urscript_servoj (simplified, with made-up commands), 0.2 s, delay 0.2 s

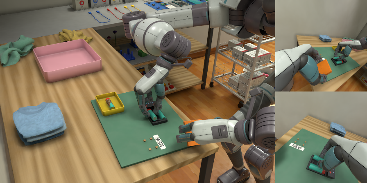R joints 112 40 -76 127 -132 94 -85, 671 -30 39, -1 17 -99, 98 -20 -5, 3, tips 22 42 153, 24 74 155, 9 56 79. L joints 90 74 -58 124 99 -38 38, 631 164 74, -20 -70 -69, -96 29 -1, 51, tips 22 -20 153, 29 -91 155, 7 -92 155. Torso joints 269. Base. Camera 1112 671 667, -40 -73 -55, -87 49 -1
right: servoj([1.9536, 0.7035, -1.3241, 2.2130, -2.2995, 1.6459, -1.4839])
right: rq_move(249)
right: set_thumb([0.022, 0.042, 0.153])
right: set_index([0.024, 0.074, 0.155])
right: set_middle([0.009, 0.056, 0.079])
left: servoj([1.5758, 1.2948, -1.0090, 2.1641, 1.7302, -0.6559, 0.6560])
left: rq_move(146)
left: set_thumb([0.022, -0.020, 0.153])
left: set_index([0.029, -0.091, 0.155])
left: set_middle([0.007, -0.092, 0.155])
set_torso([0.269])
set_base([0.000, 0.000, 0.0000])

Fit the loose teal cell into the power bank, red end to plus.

right: servoj([1.9553, 0.7094, -1.3212, 2.2126, -2.2957, 1.6436, -1.4891])
right: rq_move(246)
right: set_thumb([0.022, 0.040, 0.153])
right: set_index([0.024, 0.076, 0.155])
left: rq_move(177)
left: set_thumb([0.027, -0.072, 0.135])
left: set_index([0.030, -0.059, 0.145])
left: set_middle([0.006, -0.073, 0.149])
set_base([0.000, 0.000, -0.0001])
